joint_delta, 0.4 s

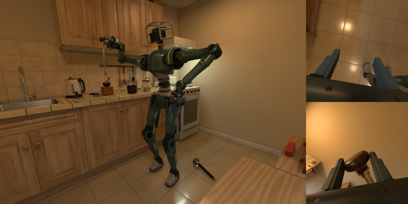R joints 117 68 -88 131 25 -49 -81, 499 -192 1453, 94 28 17, 32 -89 -31, 49. L joints 24 96 -81 130 -158 37 73, 260 384 877, 35 0 -94, -1 -100 0, 66. Torso joints 502. Base. Camera 955 1007 1152, -62 -76 -20, -77 64 -3

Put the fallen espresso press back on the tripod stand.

R500499500500498499501490 L500500500500500499500500 B506510561
